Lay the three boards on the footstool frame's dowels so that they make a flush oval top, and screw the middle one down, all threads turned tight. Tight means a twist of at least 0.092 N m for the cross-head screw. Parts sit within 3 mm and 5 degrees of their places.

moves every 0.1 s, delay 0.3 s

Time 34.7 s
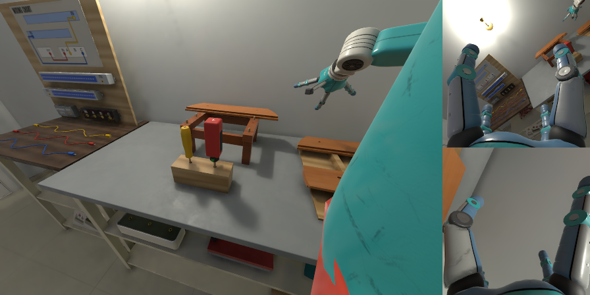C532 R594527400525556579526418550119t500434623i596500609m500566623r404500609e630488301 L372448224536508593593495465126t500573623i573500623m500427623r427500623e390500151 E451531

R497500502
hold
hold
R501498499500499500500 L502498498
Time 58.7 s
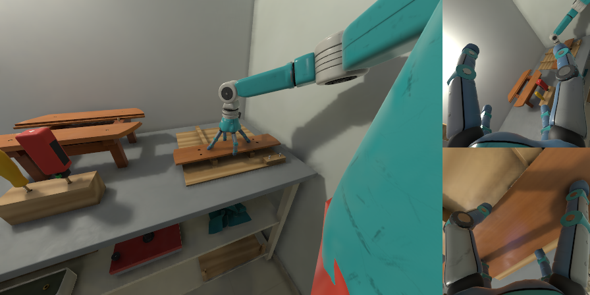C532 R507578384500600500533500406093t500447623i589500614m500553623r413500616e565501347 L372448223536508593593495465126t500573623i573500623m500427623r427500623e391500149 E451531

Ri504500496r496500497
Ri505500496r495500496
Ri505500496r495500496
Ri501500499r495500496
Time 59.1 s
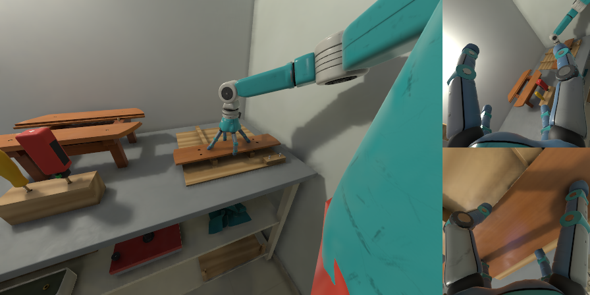C532 R507578384500600500533500406093t500447623i590500614m500553623r413500616e565501347 L372448223536508593593495465126t500573623i573500623m500427623r427500623e391500149 E451531

Ri497500502
hold
Rr502500501
Ri505500496
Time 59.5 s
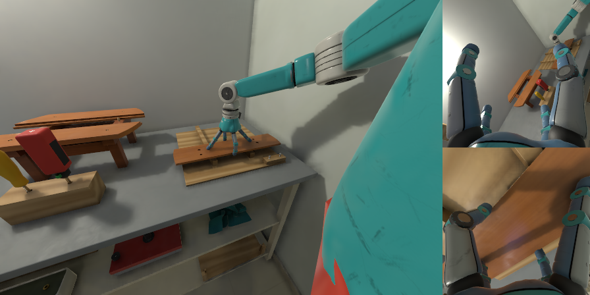C532 R507578384500600500533500406093t500447623i593500611m500553623r410500614e565501347 L372448223536508593593495465126t500573623i573500623m500427623r427500623e391500149 E451531

hold
Rr501500501
Ri502500498
R501497500i498500502r499500499
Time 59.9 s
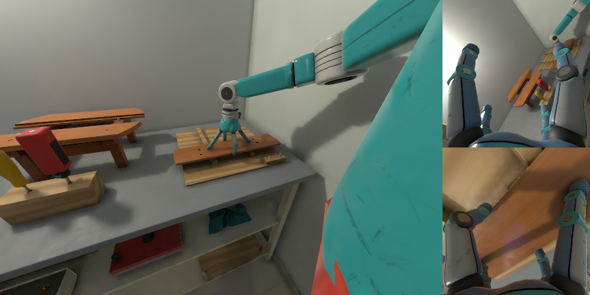C532 R507578383500600500533500406093t500447623i592500612m500553623r412500615e565501347 L372448223536508593593495465126t500573623i573500623m500427623r427500623e391500149 E451531

R501485501
R501472504500502500500i497500503
R501460512501505500500r499500499
R504454520501508500500i497500502r497500498
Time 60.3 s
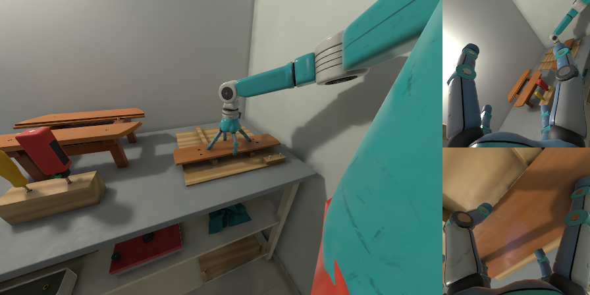C532 R507577384500600500533500406093t500447623i593500612m500553623r412500616e566500347 L372448223536508593593495465126t500573623i573500623m500427623r427500623e391500149 E451531

R505453525500511500500i501500499r495500496
R505455528500512500500i505500496r494500496
R505457529500512500500i505500496r494500495
R505459528500511500500
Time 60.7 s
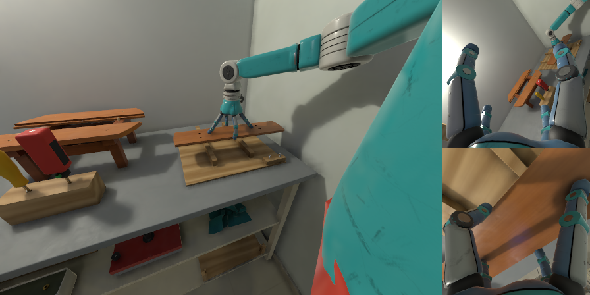C532 R508559392500600500522501402093t500447623i590500614m500553623r412500616e567492350 L372448223536508593593495465126t500573623i573500623m500427623r427500623e391500149 E451531

R505464524500510500500i498500501r502500501
R504471519501508500500i497500503
R503483510501504500500r505500504
R501493503r504500504
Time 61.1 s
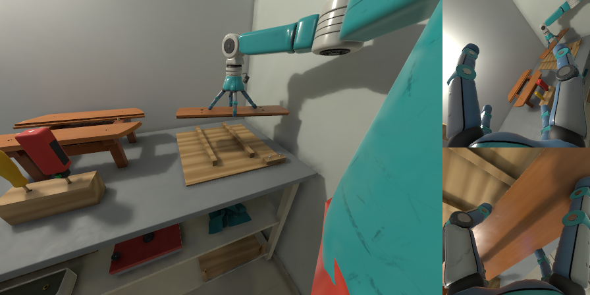C532 R511542404499600500505500400093t500447623i594500611m500553623r408500612e562485352 L372448223536508593593495465126t500573623i573500623m500427623r427500623e391500149 E451531

hold
R501497499r500500501
hold
B502500506
